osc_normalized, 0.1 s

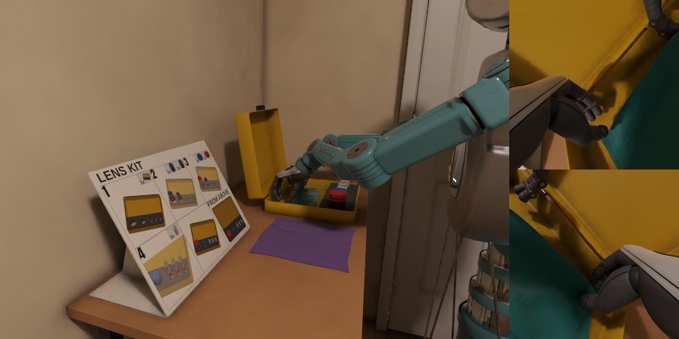R 691 -134 30, 9 2 -100, 91 41 10, 18, tips 15 30 125, 21 63 125, 4 63 125. L 645 60 38, 12 3 -99, -99 -7 -12, 18, tips 15 -30 124, 21 -63 125, 4 -63 125. Base. Camera 124 990 407, 56 -79 -24, -82 -57 0

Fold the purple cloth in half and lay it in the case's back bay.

[0.002, 0.001, 0.051, 0.003, -0.001, 0.000, 0.62, 0.000, 0.000, 0.000, 0.000, 0.000, 0.000, 0.000, 0.000, 0.000, -0.045, -0.013, 0.092, -0.011, 0.039, 0.000, 0.61, 0.000, 0.000, 0.000, 0.000, 0.000, 0.000, 0.000, 0.000, 0.000, 0.000, 0.000, 0.000]
